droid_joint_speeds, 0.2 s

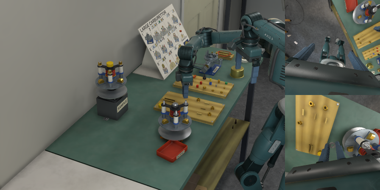R joints 72 47 -69 104 -100 100 67, 455 -216 145, 0 1 -100, 22 97 0, 21. L joints 133 32 -95 107 130 -97 76, 340 93 393, 0 0 -100, 0 -100 0, 110. Torso joints 432. Base. Camera 1136 1393 1198, -24 -82 -52, -96 29 -2

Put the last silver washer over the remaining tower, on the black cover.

[0.36, -0.64, 0.00, -0.89, -0.01, 0.24, -0.15, 0.87, 0.00, 0.00, 0.00, 0.00, 0.00, 0.00, 0.00, 0.00, 0.000, 0.000, 0.000, 0.00]
